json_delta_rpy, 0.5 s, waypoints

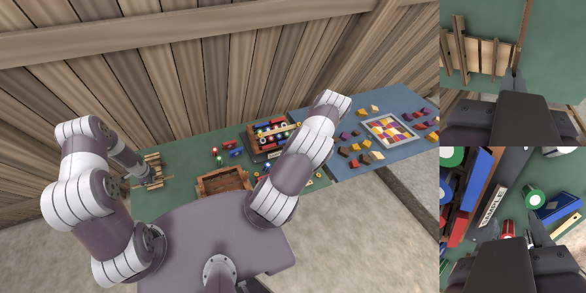R 312 -540 100, 0 0 -100, -72 -69 0, 57. L 386 228 95, 0 0 -100, -100 0 0, 5. Base. Camera 8 -22 904, 50 -16 -85, -31 -95 0

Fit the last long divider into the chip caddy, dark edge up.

{"right": {"position": {"x": 0.1, "y": -0.5, "z": -0.3}}, "left": {"position": {"x": -92.7, "y": -149.6, "z": 107.2}, "rotation": {"roll": -0.1, "pitch": 0.4, "yaw": -0.1}, "grip": 0.00}}
